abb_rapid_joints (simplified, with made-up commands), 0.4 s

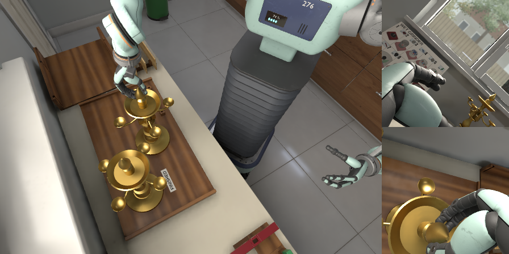R joints 119 61 -121 84 138 -84 125, 541 -258 314, -19 43 -88, 36 -81 -47, 23, tips 12 22 104, 20 58 105, 5 57 105. L joints 5 80 -37 107 31 48 96, 414 291 249, 17 -98 9, -98 -18 -9, 81, tips 13 10 103, 18 -89 104, 3 -89 105. Torso joints 284. Camera 807 70 829, -43 -24 -87, -53 85 2
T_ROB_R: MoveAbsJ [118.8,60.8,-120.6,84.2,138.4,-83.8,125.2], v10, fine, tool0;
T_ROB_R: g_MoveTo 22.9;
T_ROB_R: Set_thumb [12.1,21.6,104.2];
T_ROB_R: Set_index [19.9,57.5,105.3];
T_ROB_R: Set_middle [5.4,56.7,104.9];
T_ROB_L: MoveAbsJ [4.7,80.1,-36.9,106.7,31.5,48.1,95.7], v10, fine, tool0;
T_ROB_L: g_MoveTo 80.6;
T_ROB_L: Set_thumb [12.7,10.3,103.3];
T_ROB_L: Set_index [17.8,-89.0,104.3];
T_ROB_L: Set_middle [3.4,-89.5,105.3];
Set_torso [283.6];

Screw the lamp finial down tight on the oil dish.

T_ROB_R: MoveAbsJ [123.7,56.8,-129.3,83.7,148.4,-85.0,159.9], v100, fine, tool0;
T_ROB_R: g_MoveTo 8.1;
T_ROB_R: Set_thumb [16.8,34.8,101.1];
T_ROB_R: Set_index [19.4,49.7,103.9];
T_ROB_R: Set_middle [5.4,52.2,103.5];
T_ROB_L: MoveAbsJ [4.8,80.0,-37.0,106.6,31.4,48.1,95.8], v10, fine, tool0;
